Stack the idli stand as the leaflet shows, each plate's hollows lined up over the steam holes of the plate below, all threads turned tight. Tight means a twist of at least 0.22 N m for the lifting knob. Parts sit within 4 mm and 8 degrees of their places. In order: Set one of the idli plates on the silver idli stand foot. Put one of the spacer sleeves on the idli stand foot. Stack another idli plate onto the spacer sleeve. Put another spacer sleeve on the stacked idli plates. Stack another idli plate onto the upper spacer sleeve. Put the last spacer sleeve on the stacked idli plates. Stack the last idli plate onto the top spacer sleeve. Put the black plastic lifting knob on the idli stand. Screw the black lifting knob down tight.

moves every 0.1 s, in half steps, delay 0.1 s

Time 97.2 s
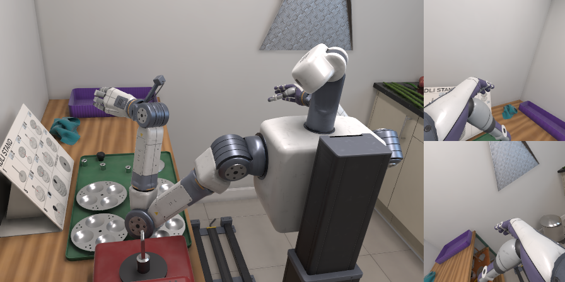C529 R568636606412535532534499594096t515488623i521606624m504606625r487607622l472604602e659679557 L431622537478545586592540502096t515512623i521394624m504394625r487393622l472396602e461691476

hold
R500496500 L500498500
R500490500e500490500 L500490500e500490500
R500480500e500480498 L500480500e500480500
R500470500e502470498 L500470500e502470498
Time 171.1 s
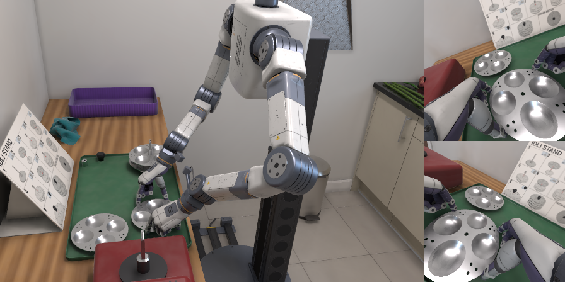C529 R459710522511595472407500464061t512494625i513597626m507544567r490540560l479540554e503651623 L472710488488595528593501537058t510504624i513404626m506456567r491460559l479460554e551617438

R505492495m500500497r500501498l500501498 L499492508m500500497l500499498
R505482495 L499480508m500499498r499499498l500499498
R502466502 L496466516502500500500
R498454514m500501498r499501499l500501499e484494526 L494456527
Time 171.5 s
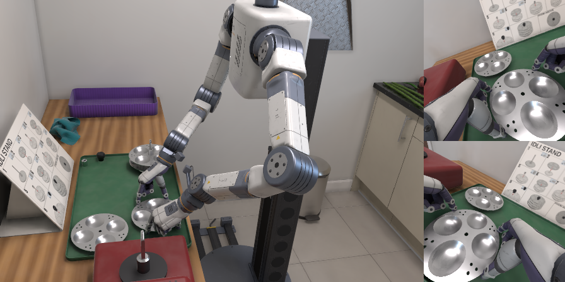C529 R459709522511595472407500464061t511495625i513597626m507544564r491541558l479540552e503651624 L473708488489595528593500537058t510503624i513404626m506456564r490459557l479459552e552616437

R493450533498498500500 L489450549r500498499
R490454555 L485456571
R485456573r500501499 L481458588502500500500e468532522
R484458581 L480460594e461538529
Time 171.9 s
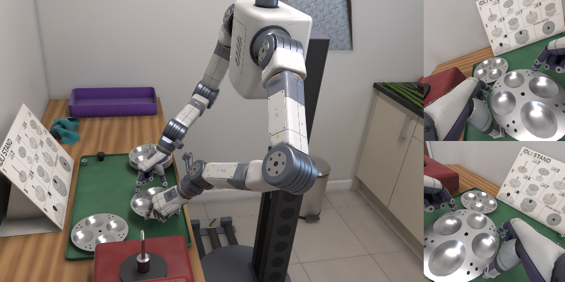C529 R457699532511595472407499463061t511495625i513597626m507545562r490542557l478541551e500649637 L471699498488595528593500537058t510503624i513404626m506455563r490457556l478459551e548618438

R484458581498496500500 L480458594
R484460579 L480460592502498500500
R484460579 L480458594
R484460579 L480460592e452548551
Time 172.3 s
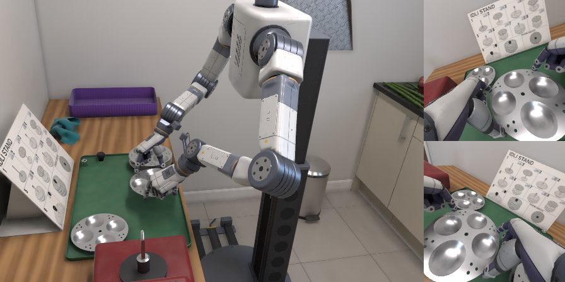C529 R454692547511595472407499462061t511496625i513597626m507545562r490543556l478541551e499644649 L467692514488595528592501538058t510503624i513405626m506455563r490457556l478459551e543625444

R484458579 L480458592e447544555
R484458579500496498500 L482460592e448544563
R484458581 L482460594502500498500e447544571
R484460581498496500500 L480460594e446542577
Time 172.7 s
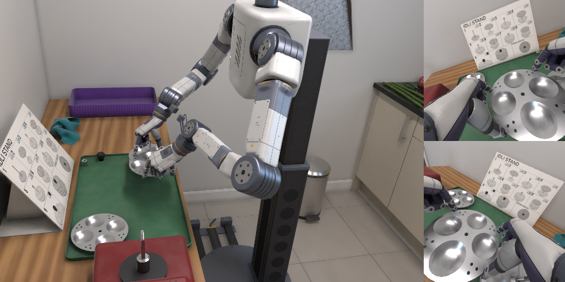C529 R450684564511595472408500462061t511496625i513597626m507545562r490543556l478541551e497635666 L464684531488595528592501539058t510503624i513404626m506455563r490457556l478459551e534634454

R484464581 L480464596500498500500e445538583
R484472581 L480472596e449534585
R484480582 L480480596e452528588
R484488582 L482488596e456524589
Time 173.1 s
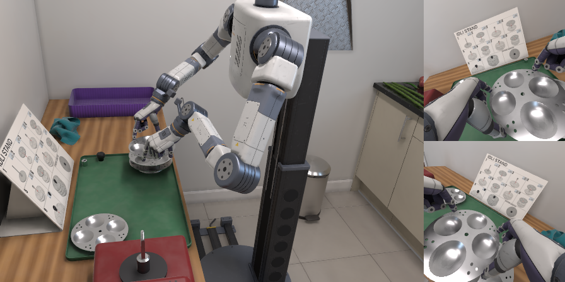C529 R446677585511595472408500461061t510496625i513597626m507545562r490543556l478541551e498616684 L460677552488595527592500540058t509503624i513404626m506455563r490457556l478459551e521643475

R485494575498496500500 L483494588502500500500e464518581
R489498563 L484498577e471512571
R494504542 L488506553
R499514520 L493514531
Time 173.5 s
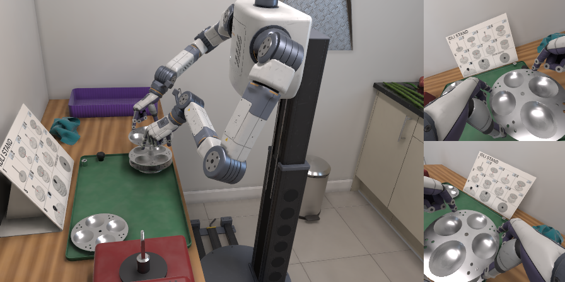C529 R442676599512595472409500460061t510496625i513597626m507545562r490543556l478541551e500606691 L457676566488595527591500541058t509503624i513404626m506455563r490457556l478459551e517645486

R502516502 L498516514
hold
hold
hold
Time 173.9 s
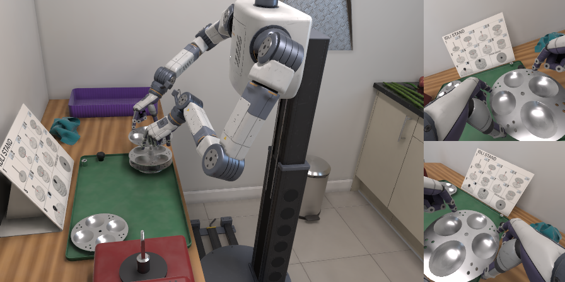C529 R442679602512595472408500460061t511496625i513597626m507545562r490543556l478541551e501605692 L456679569488595527591500541058t510503624i513404626m506455563r490457556l478459551e516646490

R505500495
L499498506
hold
hold
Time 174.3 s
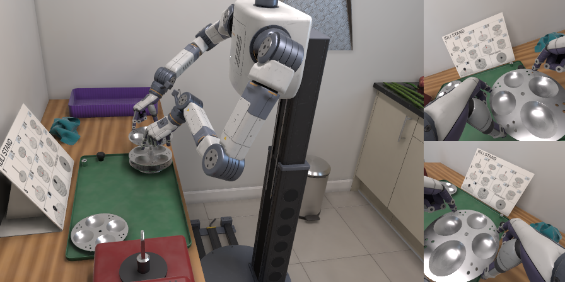C529 R442679603512595472408500460060t511496625i513597626m507545562r490543556l478541551e501605692 L456679569488595527591500541058t510503624i513405626m506455563r490457556l478459551e516646490

R507506493500504500500 L493506503502506500500
R509512493500510500500 L490512500502512500500
R509514493498512500500 L490514499502514500500
R509514493498510500500t505506502 L492514501502512500500
